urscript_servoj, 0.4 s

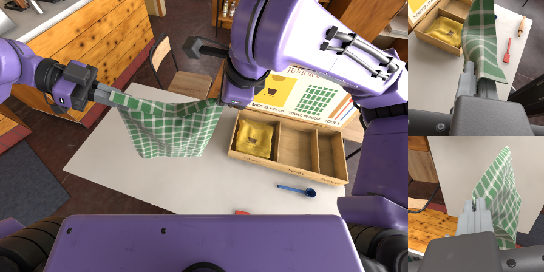R joints 97 32 119 124 -37 -136 -122, 381 -47 493, 35 14 -93, -93 14 -33, 3. L joints 118 89 80 124 -9 -82 -34, 382 192 484, 0 -85 -53, -100 0 0, 6. Torso joints 841. Base. Head 0 60. Camera 117 0 779, 50 0 -87, 0 -100 0
servoj([1.6982, 0.5625, 2.0826, 2.1600, -0.6405, -2.3651, -2.1313]) # right
rq_move(247) # right
servoj([2.0533, 1.5499, 1.3919, 2.1585, -0.1571, -1.4253, -0.5907]) # left
rq_move(238) # left
set_torso([0.841])
set_base([0.000, 0.000, 0.0000])
set_head([-0.0005, 1.0518])

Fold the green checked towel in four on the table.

rq_move(241) # right
rq_move(254) # left
set_base([0.000, 0.000, 0.0004])
set_head([-0.0005, 1.0489])
